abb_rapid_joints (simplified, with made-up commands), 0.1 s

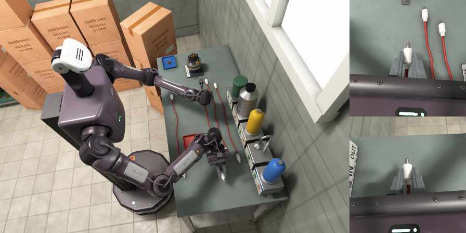R joints 45 26 -66 75 44 -115 -101, 569 -288 79, 5 -68 -73, -100 -7 0, 16. L joints 41 18 -53 75 10 -115 -72, 570 224 79, 5 68 -73, 100 -7 0, 16. Torso joints 809. Base. Camera 429 -625 1198, -4 54 -84, 98 -13 -13
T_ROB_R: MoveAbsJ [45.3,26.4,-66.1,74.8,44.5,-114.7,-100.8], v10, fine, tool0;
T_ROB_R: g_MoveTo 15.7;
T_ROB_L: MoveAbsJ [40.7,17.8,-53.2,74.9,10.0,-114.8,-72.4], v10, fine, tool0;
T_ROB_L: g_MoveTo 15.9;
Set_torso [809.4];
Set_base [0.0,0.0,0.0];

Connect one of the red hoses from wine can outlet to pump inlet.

T_ROB_R: MoveAbsJ [46.8,29.9,-66.1,83.2,41.9,-115.3,-104.6], v400, fine, tool0;
T_ROB_R: g_MoveTo 0.1;
T_ROB_L: MoveAbsJ [41.6,21.5,-53.8,82.7,10.5,-115.3,-80.0], v400, fine, tool0;
T_ROB_L: g_MoveTo 0.3;
Set_torso [808.4];
Set_base [-0.2,-0.1,0.0];
